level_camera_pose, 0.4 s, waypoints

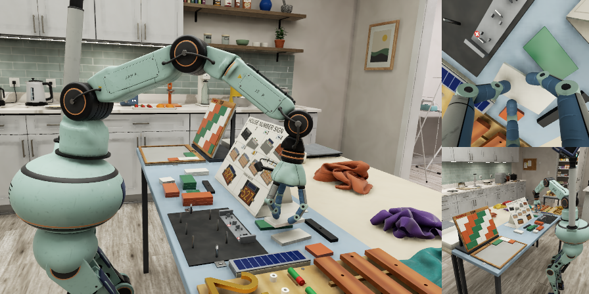R 176 365 836, -12 99 -7, 86 14 48, 35, tips 0 -17 142, 28 10 146, -28 9 146. Base. Camera 1232, 1 21 98, 100 -3 0
R544591459488599493586514548035t500500500i500500500m500500500 B500500500

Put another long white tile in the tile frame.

R526577480488599493587513547020i483497494m517497494
